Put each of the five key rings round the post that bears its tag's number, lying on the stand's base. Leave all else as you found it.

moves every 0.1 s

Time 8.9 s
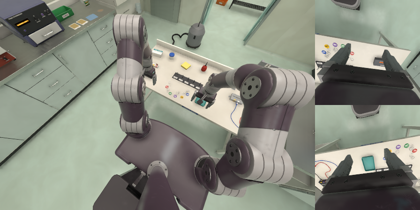C564 R567656329500600500416500554094e559549282 L481659379500600501416500554094e477548334

R500499499 L500499499
R500502499 L500502499
R500509498e500509500 L500508498e500509500
R500517498e500518500 L501517498e500518500
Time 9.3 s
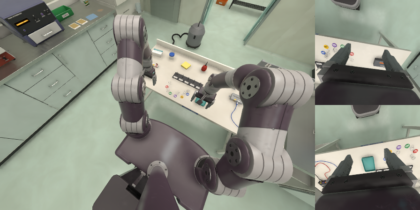C564 R567657329500600500416500554094e560548282 L481659379500600500416500554094e477547334

R501524498e500524501 L501523498e501524501
R501525499e501524502 L501525499e500524503
R500524499e500523502 L500523499e500523502
R500520499e500521500 L500520499e500521500
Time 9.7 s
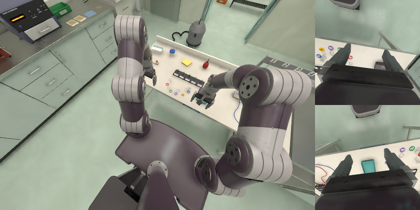C564 R567658329500600500416500554094e560549283 L481661379500600500416500554094e477548335

R500517498e500520499 L500517499e500520498
R500512498e500516497 L500511498e500516496
L500504498
hold
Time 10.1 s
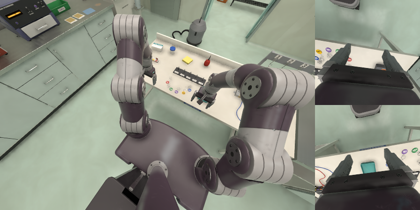C564 R567656329500600500416500554094e559549282 L481658379500600501416500554094e477548333

hold
hold
hold
R509499492 L508502504500499500495
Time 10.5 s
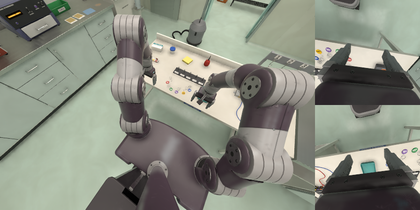C564 R567656329500600500416500554094e559549282 L482659379500600500416500554094e477548334

R519499483 L516505511501498500483
R529499474 L527509519501498500500
R535499469 L535512525501497500487
R530499473 L541514530501496500500
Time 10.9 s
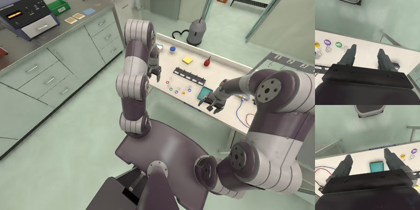C564 R579656318500600501416499554094e565546277 L494663388500600501414499551064e483554340

R521499481 L543515533501495499486
R511499489 L544515534502495499500
L544515533502495499487
L544516533502496499500
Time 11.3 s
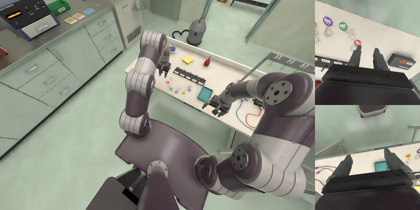C564 R583656314500600500416500554094e567545273 L512670402500600502410499544037e493567348

R500499499500500500500 L543518533502496498495
L537521528502497498500
L530523523502498499500
L521520516501499499500
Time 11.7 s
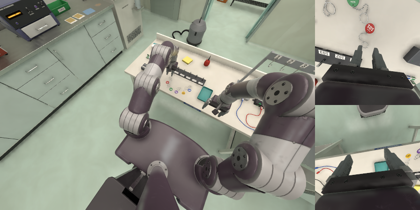C564 R583656314500600500416500554094e567545273 L527679413500600502409499541032e502586355

L512515509501499499500
L505507503
L502502501
hold
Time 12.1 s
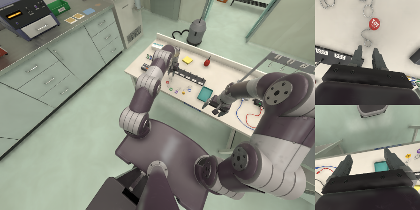C564 R583656314500600500416500554094e567545273 L529682414501600503408500540032e503593356

L500499499
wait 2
L499498498
R500499498
hold
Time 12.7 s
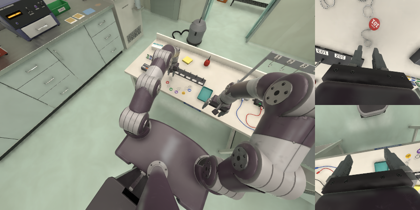C564 R583656314500600500416500554094e567545273 L529682414501600503408500540032e503592356

hold
L500498499
hold
L500503498
L499511497499500500500
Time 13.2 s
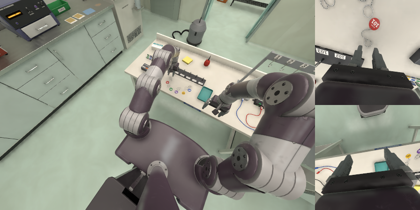C564 R583656314500600500416500554094e567545273 L529682414501600503408500540032e503592356

L499515497499500501500
L499515498499500501500
L500512499
L500509499
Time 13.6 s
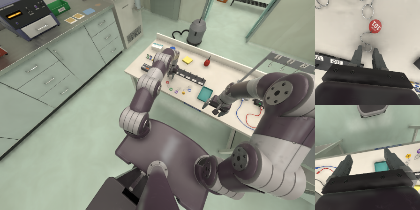C564 R583656314500600500416500554094e567545273 L529688414500600501408500540032e504598357

L500504499
L500501499500500500500
L500500499500500500497
hold
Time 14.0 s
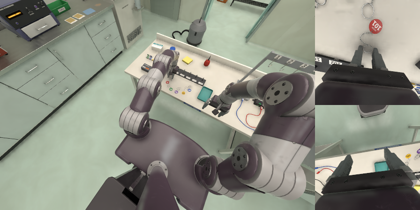C564 R583656314500600500416500554094e567545273 L529690414500600501408500540029e504600357

L500500499500500500497
hold
L500500499500500500497
hold
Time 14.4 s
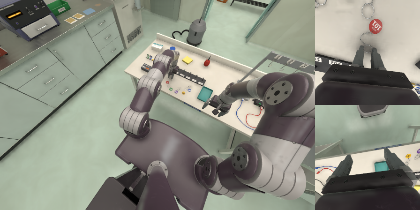C564 R583656314500600500416500554094e567545273 L529690414500600501408500540024e504600357

L500500499500500499497
hold
L500500499501500500497
hold
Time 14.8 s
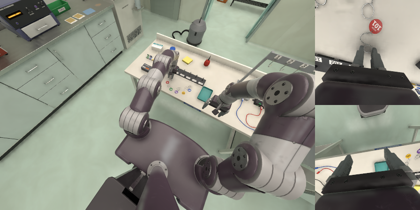C564 R583656314500600500416500554094e567545273 L529690414500600501408500540024e504600358

hold
L500489499
L499476499501500499500
L500459499502500499500
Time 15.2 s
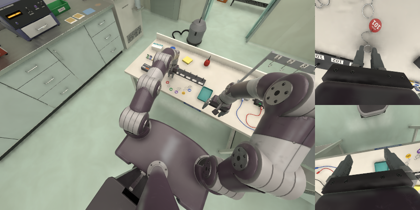C564 R583656314500600500416500554094e567545273 L529686414501600502408500540024e504595356

L501448498504500499500
L508445502507501497500
L514452506510502495500
L520471508514503494500
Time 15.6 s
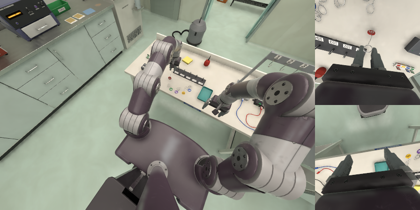C564 R583656314500600500416500554094e567545273 L531668415505599510409500541024e503578352

L522490509517503492500
L522509509518503491500
L519519509517502492500
L515519513510501495500
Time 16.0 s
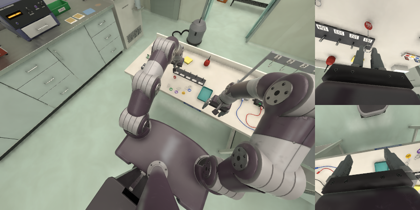C564 R583656314500600500416500554094e567545273 L541667420517592534411500545024e504575348

L512513519
L512510526
L513509529501500500500
L511507526
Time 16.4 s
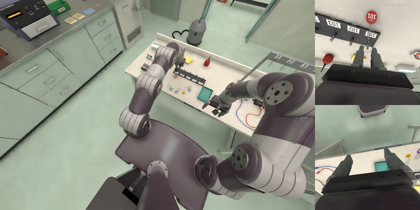C564 R583656314500600500416500554094e567545273 L546672429519591537411500545024e507588353

L508504520
L504501511
hold
hold
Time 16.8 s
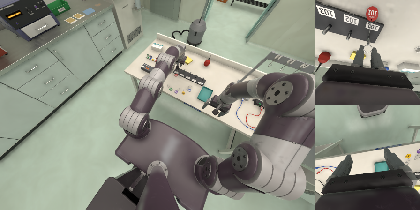C564 R583656314500600500416500554094e567545273 L548673435519591537411500545024e508597355

hold
hold
hold
L500505498
L500511498
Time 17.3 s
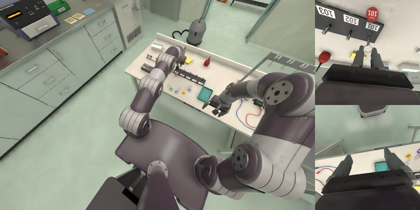C564 R583656314500600500416500554094e567545273 L549674435519591538411500545024e508598355

L500519499500500500497
L500522499
L500521499
L500514499501500500510
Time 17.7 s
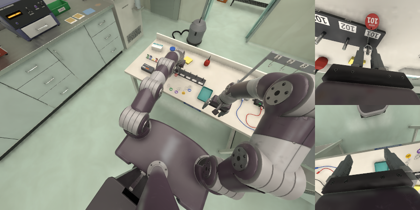C564 R583656314500600500416500554094e567545273 L549683435519591537411500545024e508605356

L499506498501500500508
L499501498
hold
hold
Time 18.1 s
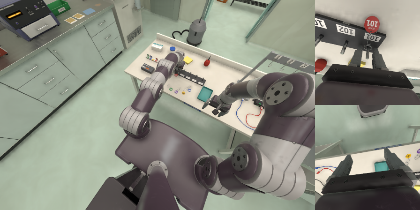C564 R583656314500600500416500554094e567545273 L549685435519591538411500545032e508606356

hold
hold
hold
L500489498
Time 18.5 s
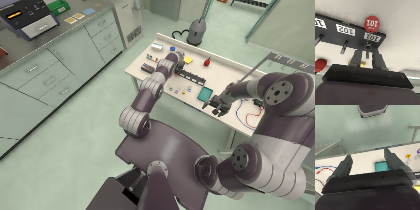C564 R583656314500600500416500554094e567545273 L549685435519591538411500545032e508606356

L500479497
L503470491498502501500
L507469482496505503500
L515478467493510506500
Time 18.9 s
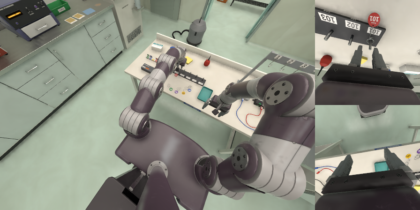C564 R583656314500600500416500554094e567545273 L550675432519592535412499548032e509596354

L522492452490514508500
L526500445489516509500
L526502443489517509500
L525502443489517509500
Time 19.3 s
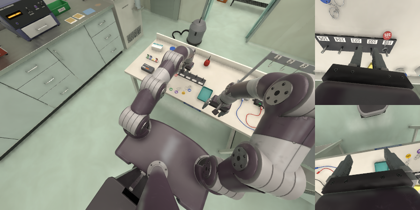C564 R583656314500600500416500554094e567545273 L558673414514597521423497564032e516589348

R499499499 L524504444489517509500
L522510450491514507500
L518517459493509505500
L512518471495505504500
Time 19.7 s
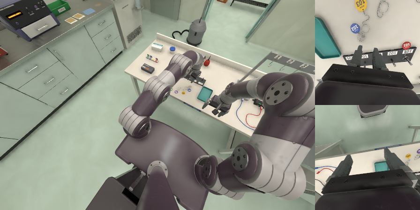C564 R583656314500600500416500554094e567545273 L569678392505600506439498579032e524590342

L507515483
L503508492
hold
hold
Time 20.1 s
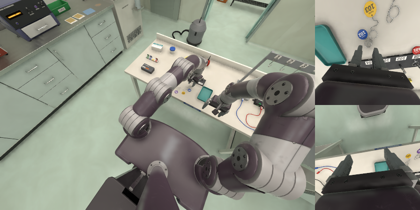C564 R583656314500600500416500554094e567545273 L571682387503600504441499581032e526592341

hold
L500507500500502500500
L500514501500504500500
L500517501499503500500
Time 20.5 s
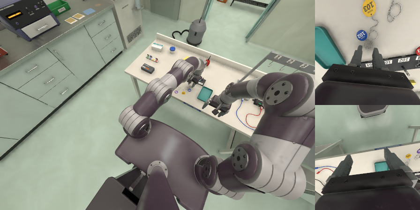C564 R583656314500600500416500554094e567545273 L571685387503600503443499582032e526596341

L500514500
L500510499
L500506499
L499502499
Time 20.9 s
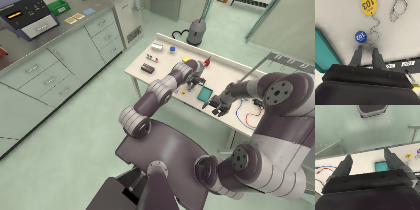C564 R583656314500600500416500554094e567545273 L571690388503600502444499583032e527600342

hold
L499500499
L499500499500500500497
hold
L499500499500500501497
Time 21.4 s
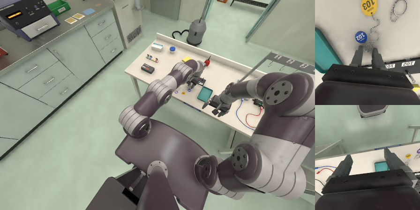C564 R583656314500600500416500554094e567545274 L571690388503600502444500583029e527601342

hold
L499500500500500500497
hold
L499500500501500500497
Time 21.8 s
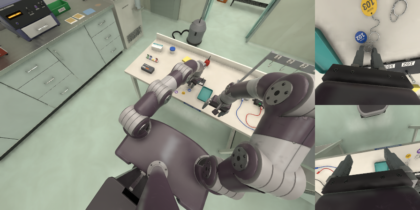C564 R583656314500600500416500554094e567545274 L571690388502600502444500583024e527601342

hold
hold
L499500499500500500497
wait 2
L499489499501500499500
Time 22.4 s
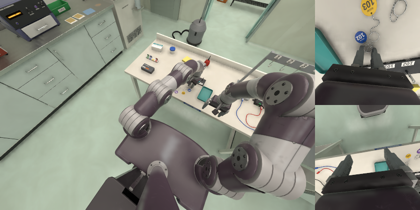C564 R583656314500600500416500554094e567545273 L571690388502600502444499583024e527601342

L499477499
L500459500502500498500
L499449500502500498500
L496452505503497497500
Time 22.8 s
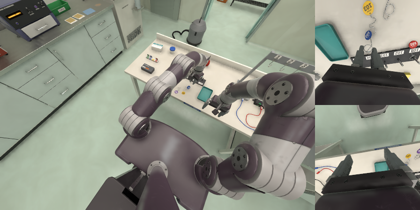C564 R583656314500600500416500554094e567545273 L571673388505600505443499582024e525588340

L491464512503494497500
L486480522504490496500
L482492531505486495500
L477499540508481492500
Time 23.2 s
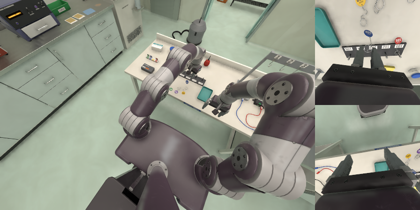C564 R583656314500600500416500554094e567545273 L565666399511599513430498572024e520580342

L474500545511479489500
L475505542511481489500
L478511535510484490500
L484519526508488492500
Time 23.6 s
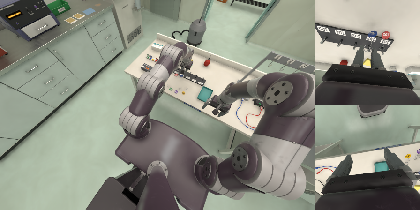C564 R583656314500600500416500554094e567545273 L557669414519594528415501553024e513581347

L490522519506491495500
L499514513
L506502511501499499500
L512496513
